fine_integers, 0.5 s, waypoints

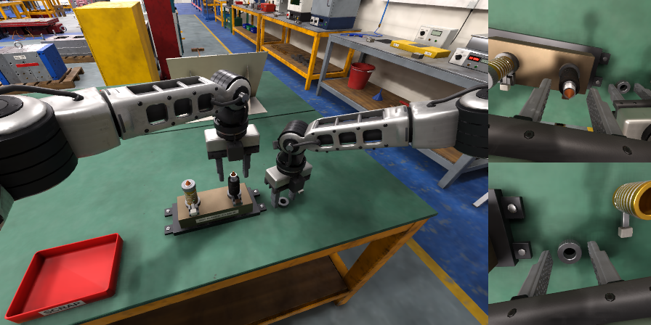R 465 -219 821, 0 0 -100, 24 -97 0, 49. L 490 -84 929, 0 0 -100, -2 -100 0, 50. Base. Camera 122 -20 1285, 74 -18 -65, -24 -97 0
46508,-21942,82148,31154,3867,5,4919,48987,-8381,92943,31409,-254,17,4976,0,0,0

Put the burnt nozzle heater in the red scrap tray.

47288,-22760,89991,31225,3317,34,4919,48979,-8399,89602,31396,-255,52,4976,-12,-1,0
